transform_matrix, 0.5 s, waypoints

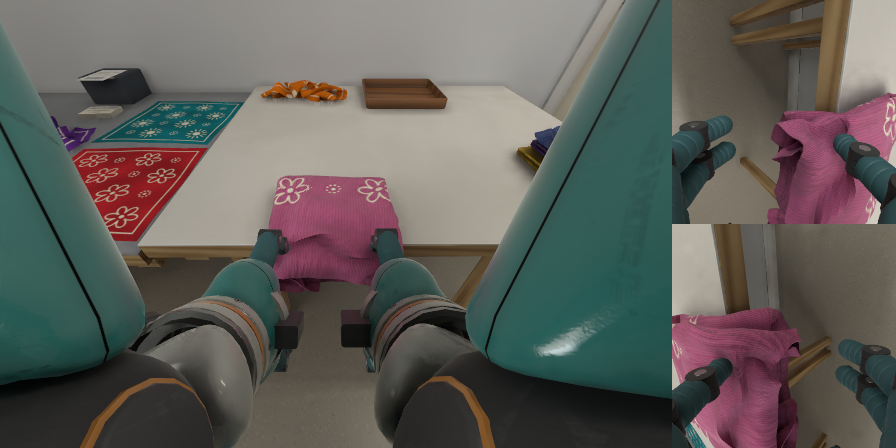R 334 -49 794, 67 0 -75, -75 -1 -67, 84, tips 0 -51 146, 12 51 147, -12 50 147. L 334 67 793, 67 1 -74, 74 -2 67, 80, tips 0 49 146, 12 -49 147, -12 -47 147. Base. Head 0 45. Camera 189 0 1047, 71 0 -71, 0 -100 0
right matrix: 0.002 -0.747 0.665 0.334 -1.000 -0.006 -0.003 -0.049 0.006 -0.665 -0.747 0.794; gripper: 0.084; thumb: 0.000 -0.051 0.146; index: 0.012 0.051 0.147; middle: -0.012 0.050 0.147
left matrix: 0.012 0.744 0.669 0.334 1.000 -0.022 0.008 0.067 0.021 0.668 -0.744 0.793; gripper: 0.080; thumb: 0.000 0.049 0.146; index: 0.012 -0.049 0.147; middle: -0.012 -0.047 0.147
base: 0.000 0.000 0.000
head: 0.002 0.787

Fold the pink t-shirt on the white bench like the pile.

right matrix: 0.001 -0.747 0.665 0.334 -1.000 -0.005 -0.004 -0.050 0.007 -0.665 -0.747 0.794; gripper: 0.088; thumb: 0.000 -0.053 0.146; index: 0.012 0.052 0.147; middle: -0.012 0.052 0.147
left matrix: 0.011 0.744 0.668 0.334 1.000 -0.022 0.008 0.067 0.021 0.668 -0.744 0.794; gripper: 0.088; thumb: 0.000 0.053 0.145; index: 0.012 -0.052 0.147; middle: -0.012 -0.052 0.147
head: 0.002 0.785
